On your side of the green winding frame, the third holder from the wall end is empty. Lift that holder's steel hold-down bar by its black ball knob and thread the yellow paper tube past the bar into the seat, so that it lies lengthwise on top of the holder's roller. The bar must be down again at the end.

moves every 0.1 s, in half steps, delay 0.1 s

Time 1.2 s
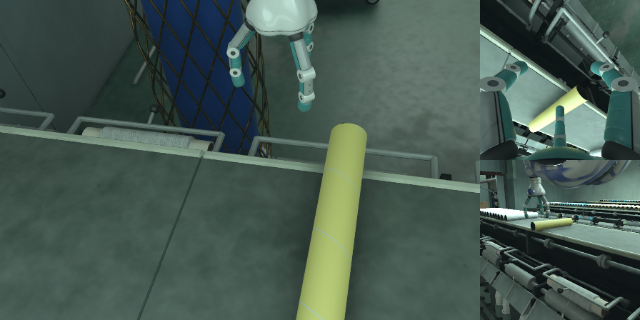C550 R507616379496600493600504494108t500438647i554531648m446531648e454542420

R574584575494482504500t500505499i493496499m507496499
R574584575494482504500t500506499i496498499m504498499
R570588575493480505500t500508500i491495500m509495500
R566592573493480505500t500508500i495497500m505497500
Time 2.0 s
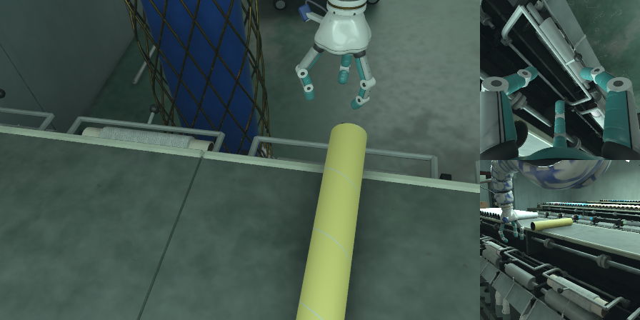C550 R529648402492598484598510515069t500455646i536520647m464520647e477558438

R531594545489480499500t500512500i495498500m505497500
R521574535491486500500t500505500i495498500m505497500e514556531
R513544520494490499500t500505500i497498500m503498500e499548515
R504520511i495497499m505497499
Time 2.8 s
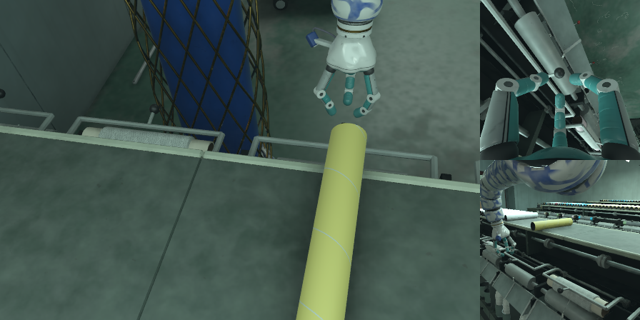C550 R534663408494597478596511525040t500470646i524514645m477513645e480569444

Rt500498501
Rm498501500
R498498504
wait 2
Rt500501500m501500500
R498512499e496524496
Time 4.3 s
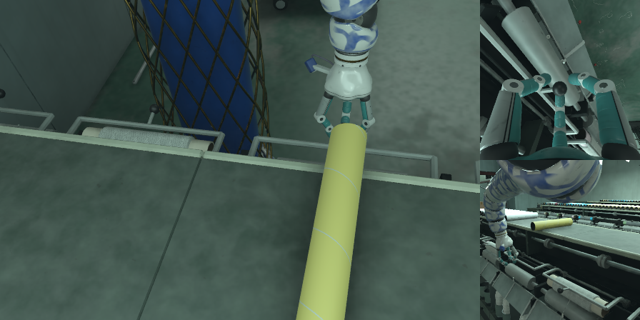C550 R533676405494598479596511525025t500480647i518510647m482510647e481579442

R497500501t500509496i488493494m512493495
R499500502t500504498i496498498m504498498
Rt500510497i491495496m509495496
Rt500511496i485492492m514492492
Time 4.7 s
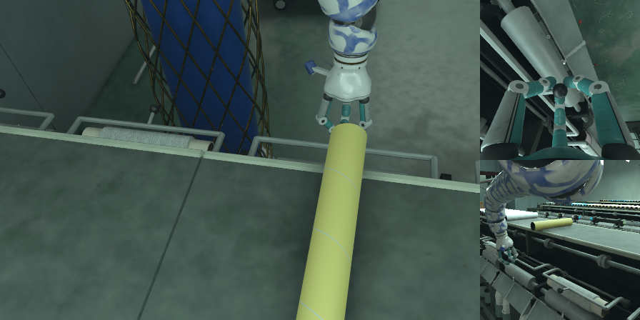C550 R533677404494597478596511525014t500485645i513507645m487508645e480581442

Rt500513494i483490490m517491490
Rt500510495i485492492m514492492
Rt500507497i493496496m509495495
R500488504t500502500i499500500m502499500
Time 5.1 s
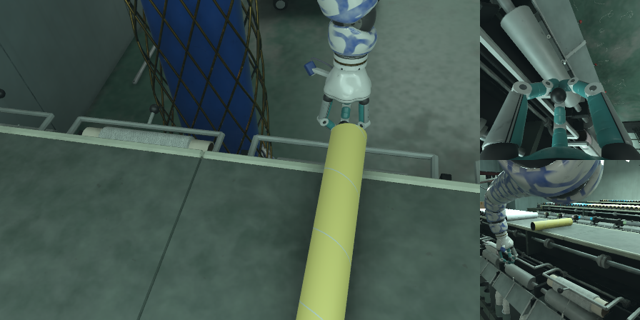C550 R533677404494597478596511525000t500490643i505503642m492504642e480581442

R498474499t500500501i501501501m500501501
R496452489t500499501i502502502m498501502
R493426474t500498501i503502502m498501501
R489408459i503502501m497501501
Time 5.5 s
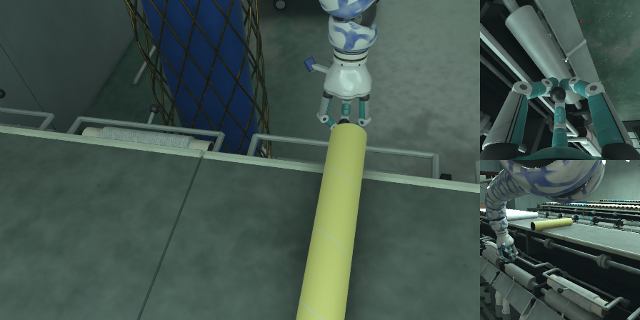C550 R532671402494597478596511525007t500487646i508505644m490506645e479577441

R485400445t500499500i502501501m497501501
R482404433i501501500
R477412424t500500499m499501500
R476422417t500499500i498500499
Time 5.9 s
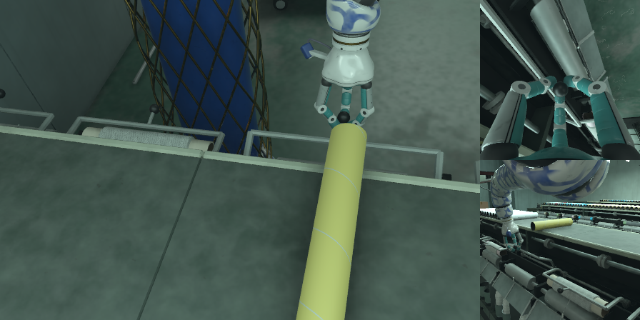C550 R530656392494597478596511525016t500485646i515509647m486508646e475569435

R474432409i497499499
R476444410t500501500i494497497m502499499
R477462424t500503499i489495495m504497498
R482480446t500503499i493496497m503498499
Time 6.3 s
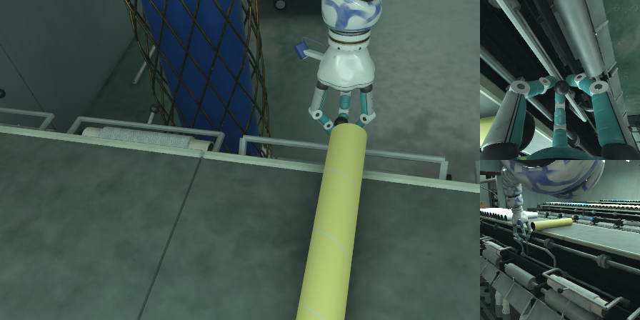C550 R526646377495598479596511525016t500484646i515509647m487507646e474564427

R488490470t500498500i499499499m498501500
Rt500491500i506502500m492505501
Rt500488501i509504500m489506501
R497498501i508504499
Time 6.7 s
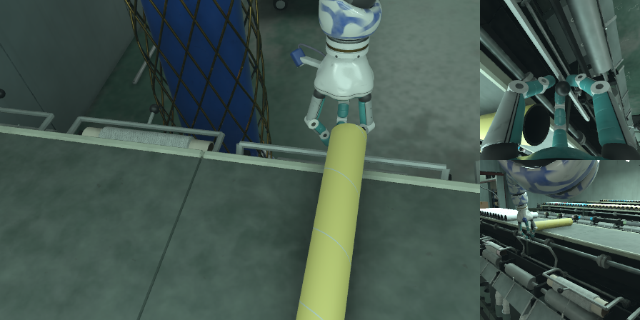C550 R525645373494597478596511525028t500478646i519511647m482510646e474564425

hold
Ri502501500
Rm499501500
hold
R500488509t500499500
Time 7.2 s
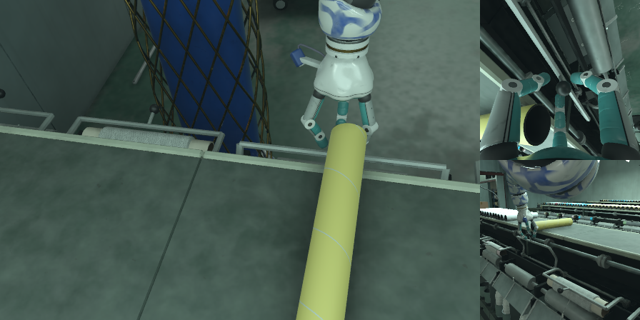C550 R525645373494597478596511525038t500473647i524514647m477513647e474564425

R502472514t500497500i502501500m498501500
R502442519499498497500
R501412521498494495500t500497500m497502500
R496386512497488492500t500496500i503502500m496502500
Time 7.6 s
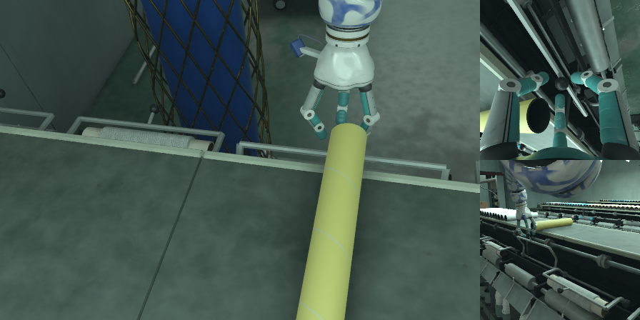C550 R525638375495597478596511526043t500470647i526515647m475514647e472560426

R491374500497482487500t500497500
R478390467497476483500t500493500i507504500m493504500
R466422434496470480500t500497500i503502500m497502500
R455456402495466478500t500490500i509505500m491505500
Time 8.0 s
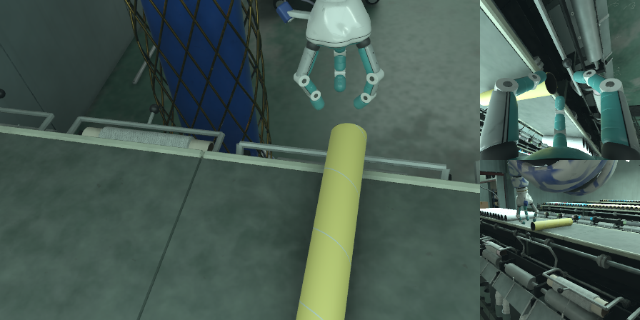C550 R523619371506597476593503538055t500464647i531518647m469518647e462554423

R450484386495464478500t500497500i503501500m498502500
R449496379495464475500t500489500i510506500m490506500
R447502378495466475500t500498500i503502500m497502500
R449506379495468475500t500489500i510506500m489506500
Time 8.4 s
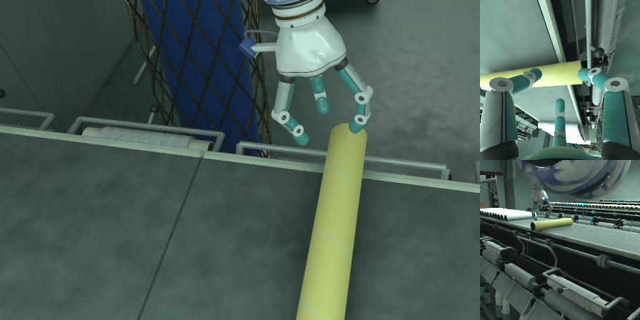C550 R515618352523594477583493556072t500456647i538522647m462522647e447558410

R449508383494468477500t500497500i503502500m497501500
R457506403494474481500t500491500i508505500m492504500
R468502429494480486500m495503500
R485498459e480522472
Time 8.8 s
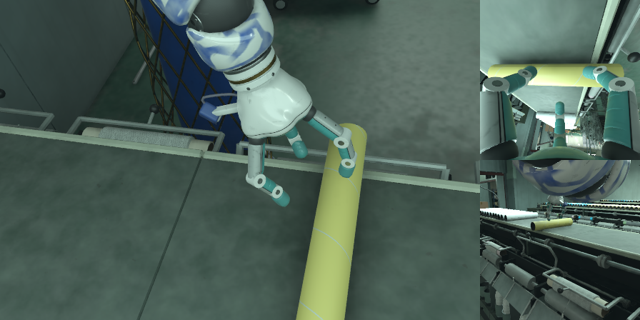C550 R507619334537591480572486568087t500448647i544526647m455526647e437561399

R493498483496494494500
hold
hold
hold
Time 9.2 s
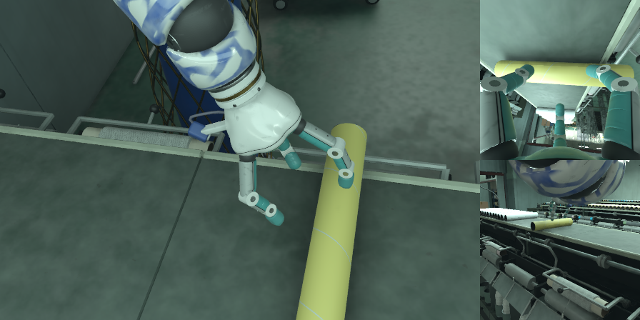C550 R507619332540589479570485570091t500447647i546527647m453527647e436564397

R501500503
hold
hold
R501500503
R503500504
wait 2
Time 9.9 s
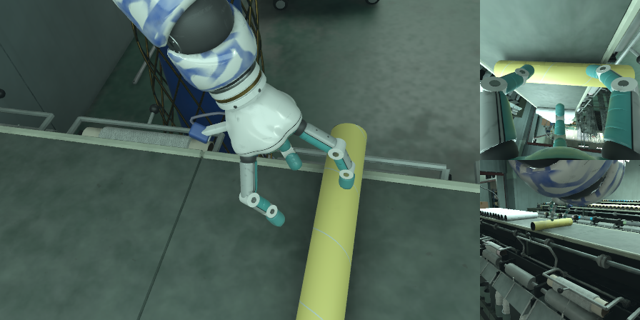C550 R507619332540589479570485570091t500447647i546527647m453527647e436564397

hold
R504508502
R507518499
R516534495
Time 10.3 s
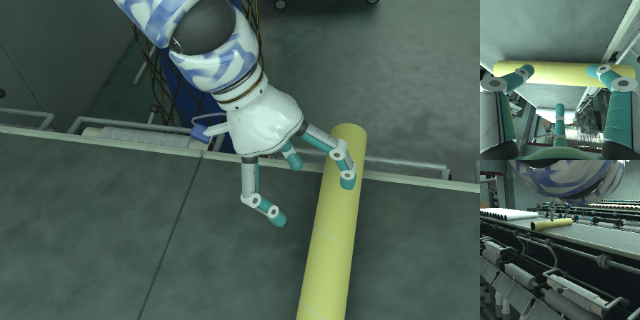C550 R508621332540589479570485570091t500447647i546527647m453527647e437564397

R520544492i499499500m501499500
R523548489i500499500
R522546491
R519538494
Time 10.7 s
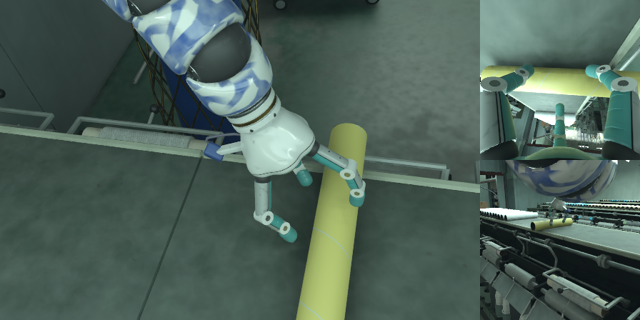C550 R511629330540589480569485570090t500447647i546526647m454526647e441564396

R515528496t500505500i496498500m504498500
R508518497t500510500
R504508500499500502500t500505500i496498500m504498500
Rt500505500i496498500m504498500
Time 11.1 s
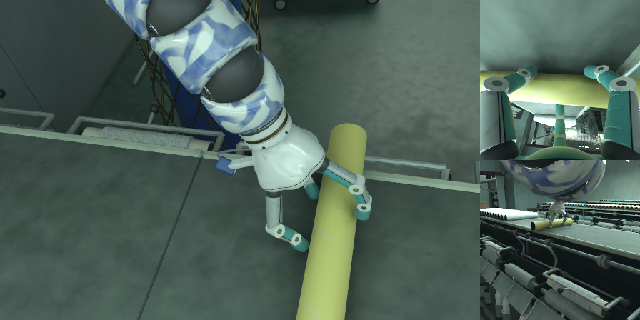C550 R513633329540589480569485570081t500454647i543525647m457525647e445565396

Ri496498500m504498500
R500498504t500501500i499499500m501499500
Rt500506499i494497499m506497499
Rt500509498i490494498m510494498
hold
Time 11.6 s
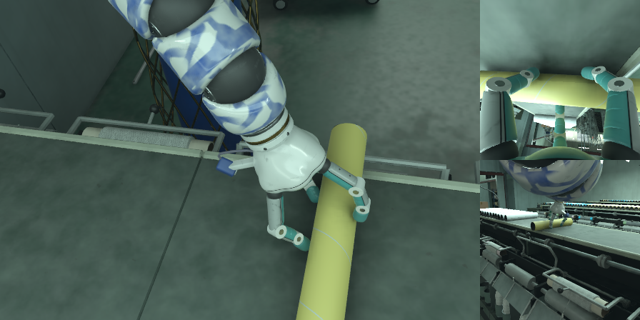C550 R513633329540589479570485570073t500457647i539522646m461523647e445564397

Ri494497499m508495499
Rt500503500i497500500m506497499
Rt500501500i499501500m504497499
Ri500502500m503498500
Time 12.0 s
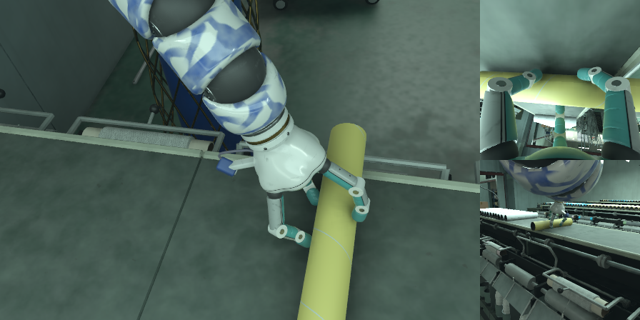C550 R513633329540590479570485570068t500460646i536519646m461523646e445564397

Rt500500501i500502500
Ri501502500m502498500
Rm502498500
R498498504t500500499i501502501m502499500
hold
R499498506500502500500t500499500
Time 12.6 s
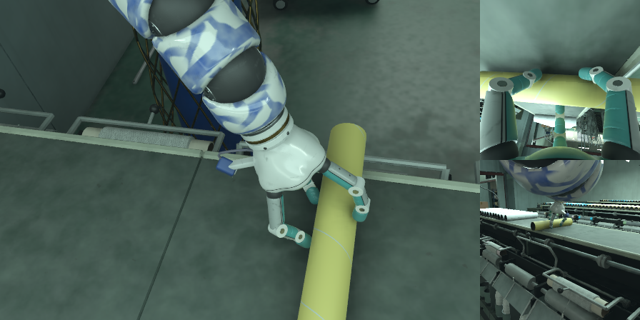C550 R513633329540590479570485570071t500459646i538521647m460523647e445564397

R501500512502506501500i500501500
R506500519504512504500m502499500
R508502529508518506500
R513504538510524507500
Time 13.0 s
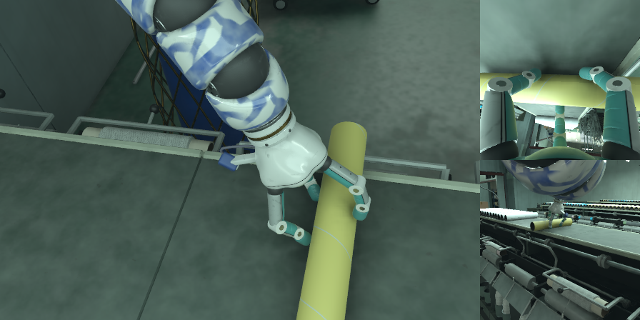C550 R514633331537591479574485566072t500458647i538521647m460523647e447561398

R514504540512526508500
R514502543513528509500
R514502543513528509500
R513500538512526508500
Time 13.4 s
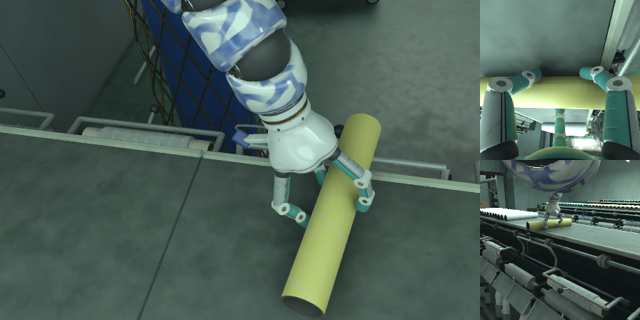C550 R516635337530593480584484552072t500458647i539521647m460523647e453554402

R508500529510520507500
R505500518506512505500t500503499i495499499m506497499
R503500513t500507498i491496498m511494498
Rt500511498i487494497m515491497e492626503
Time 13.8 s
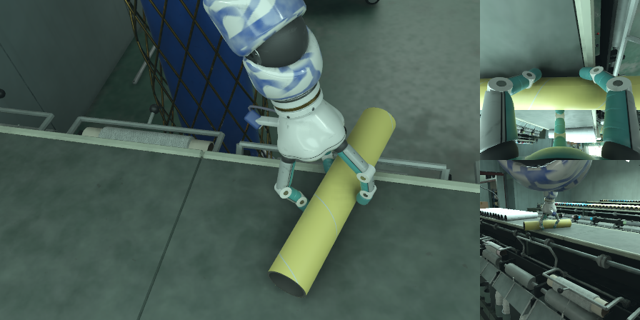C550 R517635341526595482589484544069t500460646i537520646m460522647e457553403

R500498504t500509498m516492497
Rt500509498i488496498m517490496
Ri491499499
Ri491500499m515489497
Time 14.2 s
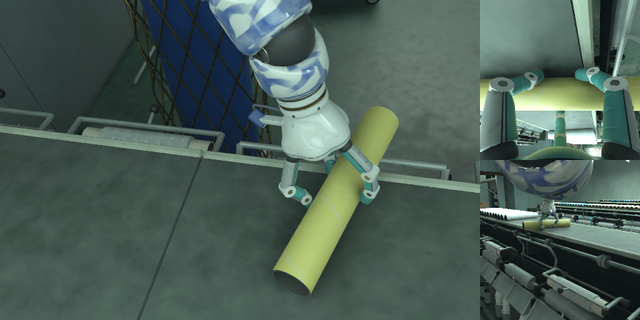C550 R518635341525595482589485544063t500463646i533516645m461523646e456566404

Ri491501499
hold
R501496503
R498482504
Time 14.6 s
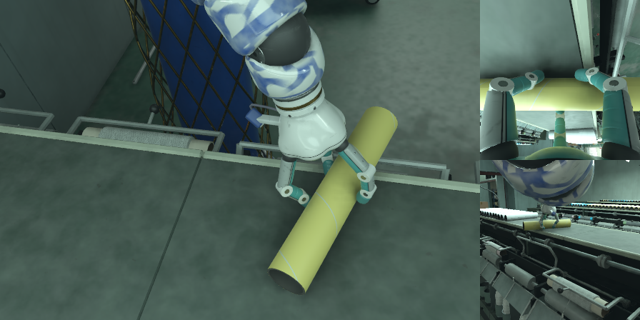C550 R517635341525595482589485544063t500463646i533516646m461523647e456569404

R496464507500502500500i491502499m515488497
R494438517500506500500
R493420528498512499500
R497426541498520499500e506510532
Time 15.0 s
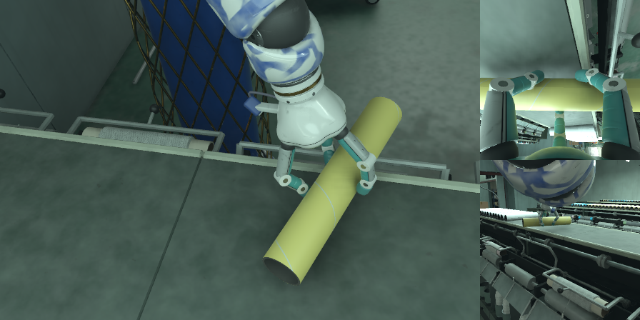C550 R517627343525595481590485541063t500463646i532517646m459522647e455568406

R507446557498532499500e512512544
R518474571498542499500i492496498m518491497e516512557
R519494579498548499500e511506563
R523498580496548498500e508494564
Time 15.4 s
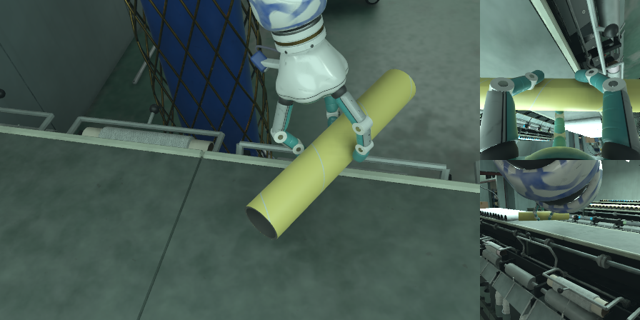C550 R519621353521595475596485521063t500463646i532516646m461523647e458571414

R522498578496548498500e506478561
R522498578496548500500i490500498m515489497e509464554
R522502578496548500500e518472558
R521506580496548500500
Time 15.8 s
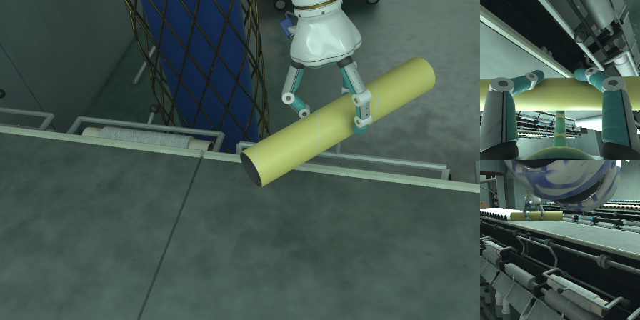C550 R522621365513594467599484494062t500463646i532515646m461523647e459567425

R524502579496548498500
R524502579496548498500
R524502579496548498500i491501498m516489496
R524502577496550500500
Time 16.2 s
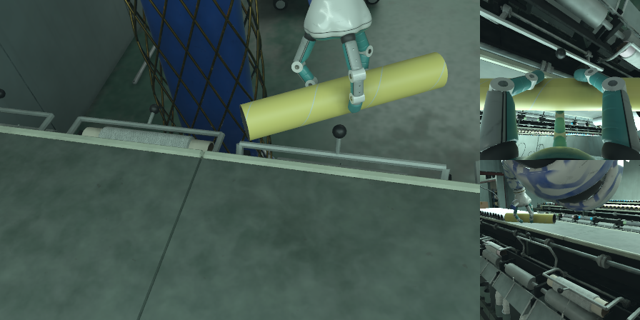C550 R526622378504593463593483468062t500463646i532515646m460522647e466568435

R524504579496550500500
R524512579496548500500
R524526577496548498500
R520556568497544501500i491502498m516488496
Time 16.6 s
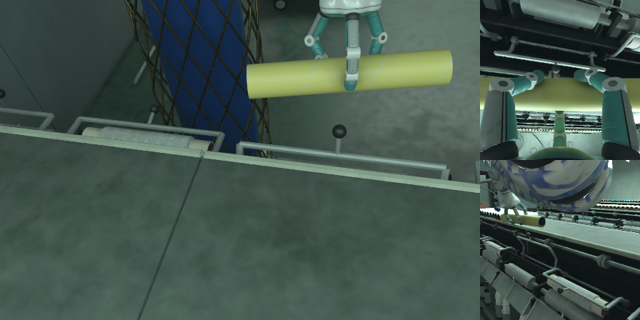C550 R530624390494592461580481443062t500463646i531516645m460522647e476571446

R516588553497536501500
R510614534497524501500
R505630518i493497498m518491496
R498638508
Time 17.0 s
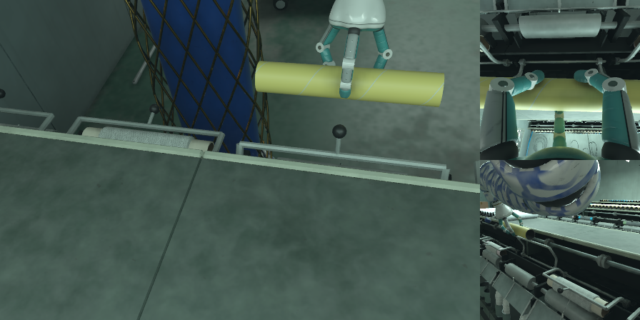C550 R532641397487591461569481430062t500463646i531516645m459522647e482581451

R495640497
R495636491e495582497
R493630483i491501498m515489496e495578491
R494616481e498572490
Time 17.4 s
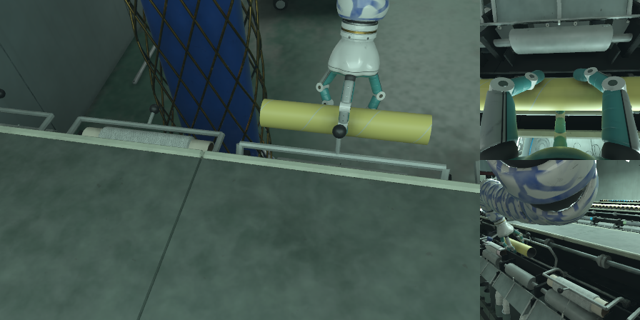C550 R532664395486591461569481430062t500463646i532514645m461523647e482594451

R492590485e496552489
R495556488
R497526496
hold
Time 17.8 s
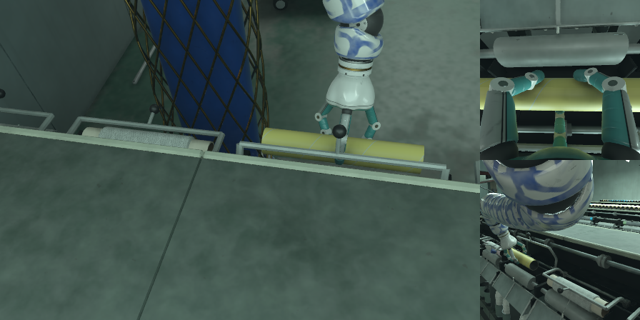C550 R531677393486591462569481430062t500463646i531515645m460522647e482601449

hold
hold
Ri491502498m515488496
hold
R500506500
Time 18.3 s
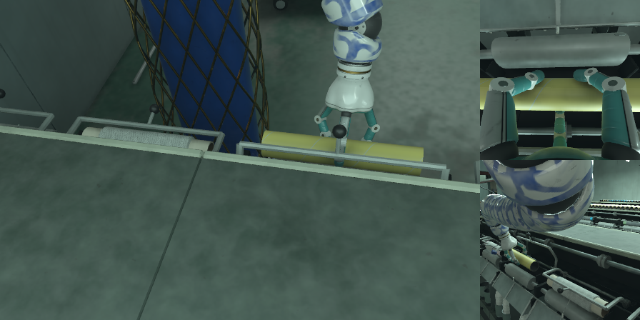C550 R531677393487591461569481430062t500463646i531515645m460522647e482601449

R500520500500498500500
R501532498i494498499m518491497
R500540500499498502500
R500540500499498502500
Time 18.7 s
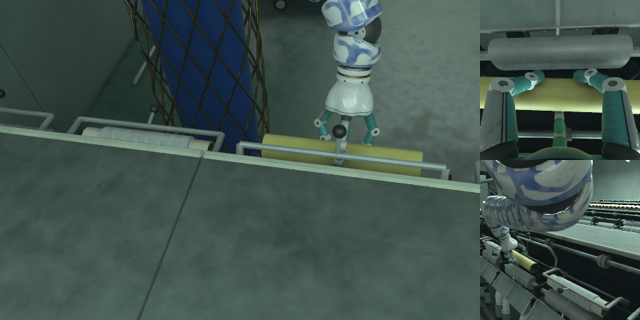C550 R531681392487591462570481431062t500463646i531515645m460522647e482604449

R499536502i492500498m516490496
R496528500t500504499i495500499m508495498
R498518504t500501500i499500500m499500500
Rt500498500i502501500m498501500
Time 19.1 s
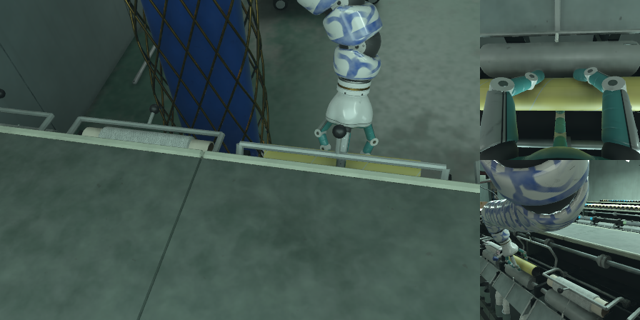C550 R531687391486591461570481431062t500463646i532514645m461523647e483606448

Rt500495500i504503500m497501500
Rt500491500i509507500m495502500
Rt500491501i508508501m495502500
Rt500494501i505506501m494503500
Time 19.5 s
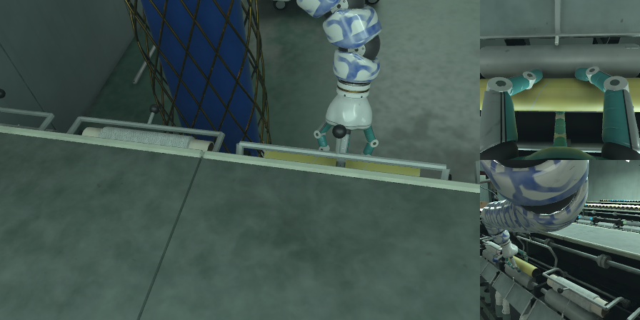C550 R531688392486591461570481431072t500457646i537518645m458524647e483606449

Ri502504501
R497496501m494503499
R497484501m494503499
R497466501m493504499
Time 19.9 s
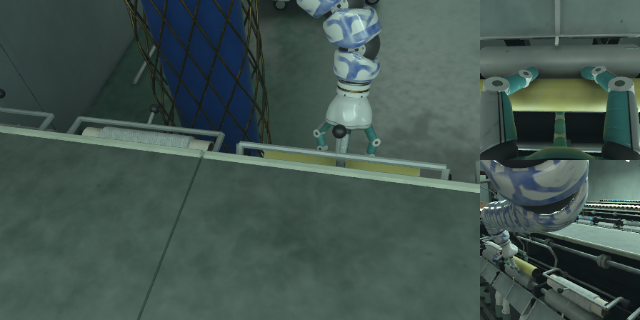C550 R531687392486591461570481431079t500453647i540523646m457525647e483606449

R499440502
R499418502503500499500t500505500i496498500m502499500
R498400504507500499500t500501500i499500500m502499501
R499388506513498495500t500504499i495497499m507496500
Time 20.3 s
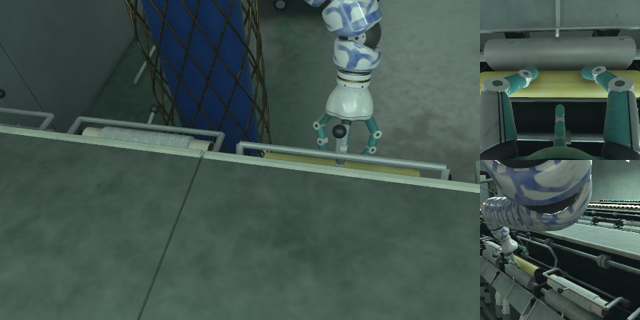C550 R531678392487591462570481431080t500455647i539522646m453527646e481600448

R498376508519498494500t500505500i496498500m504498500
R496370512526498493500t500512500i491495500m510494500
R499368515531498491500t500511500i490494500m510494500
R499368511532498489500t500512500i490494500m510494500
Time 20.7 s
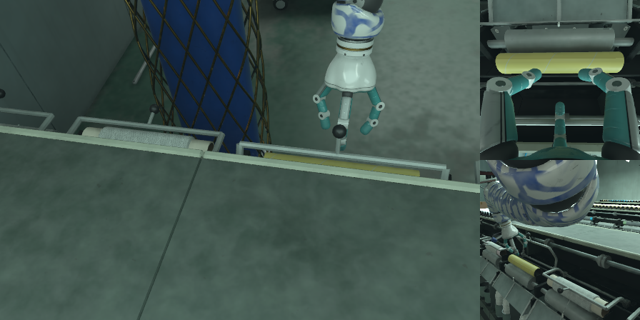C550 R531657393491595472570486430064t500463647i533519646m460523646e479588444

R495380497531498491500t500512500i490494500m510494500
R492390476529498490500t500512500i490494500m510494500
R484416452526498493500t500511500i490494500m510494500
R479446429521498495500t500505500i494497500m510494500
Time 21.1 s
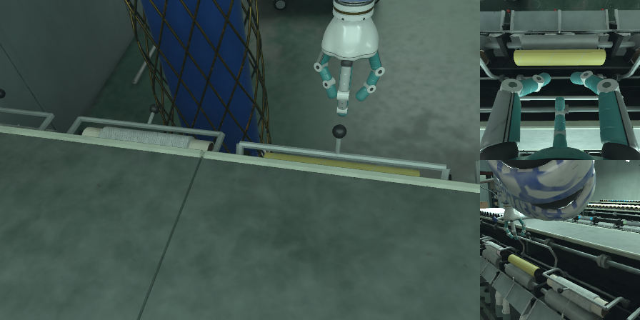C550 R530638392497599488571494430037t500477647i521512646m472516647e476576432

R476476419517500497500t500505500i496498500m510494500
R477498424513500497500t500501500
R483516440t500504498i495497498m503499498
R488528465504500497500t500501500i497498500m504498500
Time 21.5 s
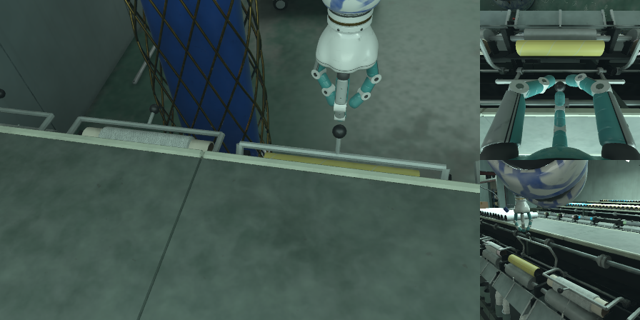C550 R526635379499600498571500430021t500483647i516510646m482510647e474563419

R494530481t500503499i497498499m504498499e496482485
R496522494t500505498i494497497m508495497e497490492
Rt500500501i500500501m502499501
Rt500501500i498499499m502499499
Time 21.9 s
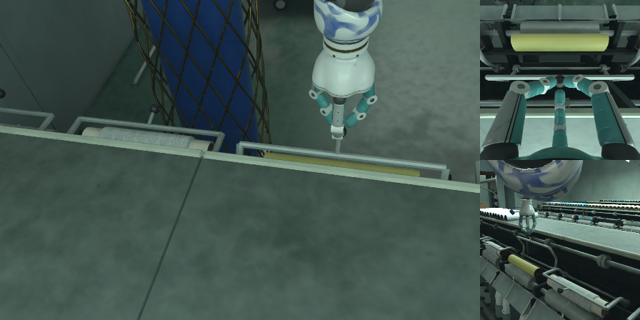C550 R525639375500600500571500430010t500487645i511507644m488507645e475561418

Rt500497502i503502502m497502502
Rt500498501i503501502
Rt500497501
R502502510i502501502
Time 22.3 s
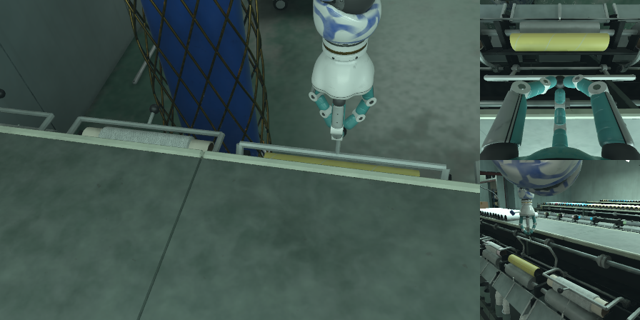C550 R525640375500600499571499430016t500484647i514508647m486508646e474561418

R505504522
R510514543t500501500
R514526563t500501500i499500499m502499500
R518540580
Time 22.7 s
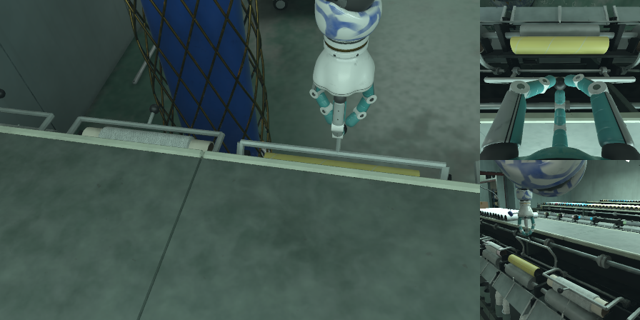C550 R526642380500600499571499429018t500484647i515509648m484509647e473564420

R520548586
R519558583i499499499m503498499
R519568579
R516576571
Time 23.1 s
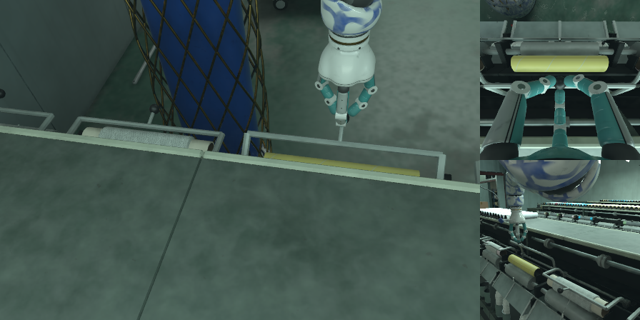C550 R530651393500600499571499430017t500484647i514508647m486508646e473573427

R514580563m502499500e503560535
R512580553t500501499i499500500
R510576543
R507562530m501500500
